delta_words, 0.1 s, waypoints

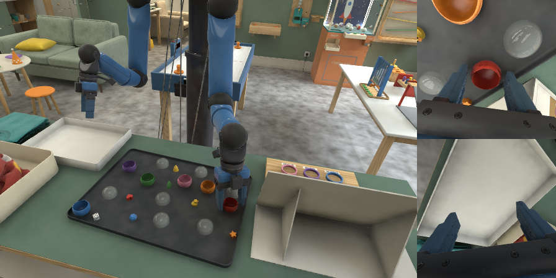R -465 491 918, -12 95 -29, 54 -18 -82, 94. L 95 593 555, 5 99 -16, 96 0 29, 60. Base. Camera 625, 2 55 84, 100 -4 0

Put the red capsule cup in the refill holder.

R up 1 tipaway 0 L down 3 tipaway 0 close 25 B500500500
